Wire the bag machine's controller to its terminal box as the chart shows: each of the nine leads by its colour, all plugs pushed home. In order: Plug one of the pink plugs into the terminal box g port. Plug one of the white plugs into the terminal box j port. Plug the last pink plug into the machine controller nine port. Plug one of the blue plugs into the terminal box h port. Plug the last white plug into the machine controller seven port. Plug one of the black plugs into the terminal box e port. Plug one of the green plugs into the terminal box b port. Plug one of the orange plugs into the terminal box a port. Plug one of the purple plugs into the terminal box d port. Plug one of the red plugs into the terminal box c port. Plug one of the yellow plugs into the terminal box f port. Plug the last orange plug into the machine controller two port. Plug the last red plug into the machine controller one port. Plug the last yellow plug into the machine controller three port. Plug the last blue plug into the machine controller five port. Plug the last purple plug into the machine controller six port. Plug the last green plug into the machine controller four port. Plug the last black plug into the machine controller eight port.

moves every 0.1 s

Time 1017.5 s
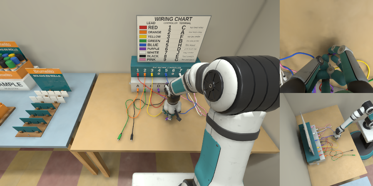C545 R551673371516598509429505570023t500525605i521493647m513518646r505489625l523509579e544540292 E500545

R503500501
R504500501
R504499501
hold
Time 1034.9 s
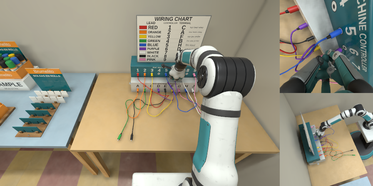C545 R561648429503592538597488520015t500525605i509496648m506508648r504490625l523509579e551551311 E500545

R500499498506500500500
R500498498505500500500
hold
hold
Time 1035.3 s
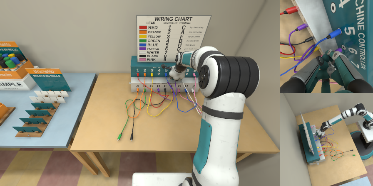C545 R561648429503590543597487519015t500525605i509496648m506508648r504490625l523510579e550550309 E500545

R501500499
hold
hold
hold
R501499500
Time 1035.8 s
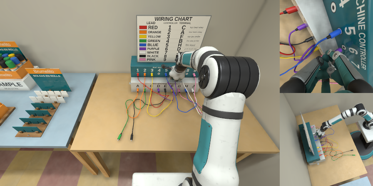C545 R561648429503590543597487519015t500525604i509496648m506508648r504490625l523510579e550550309 E500545

R501499501
R501499502
R501499502
R501498502
